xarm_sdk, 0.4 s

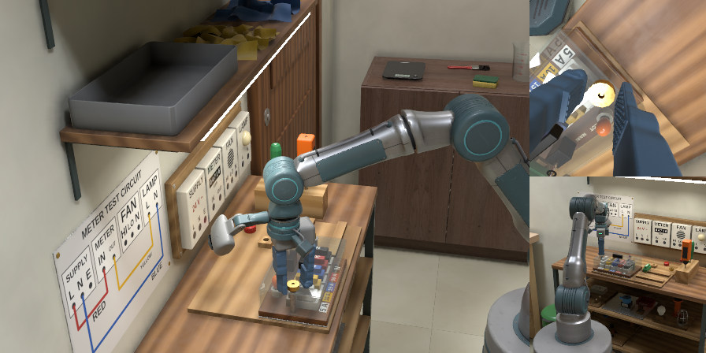R 631 -7 102, 0 0 -100, 98 19 0, 34. Base. Camera 740 1211 984, -5 -89 -45, -100 8 -4
arm.set_servo_cartesian([631.0, -6.7, 101.9, 179.9, 0.3, 101.2])
arm.set_gripper_position(323)
base.move(0.0, 0.0, 0.0)

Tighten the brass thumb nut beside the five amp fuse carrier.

arm.set_servo_cartesian([621.8, 5.0, 101.3, 180.0, 0.3, 154.7])
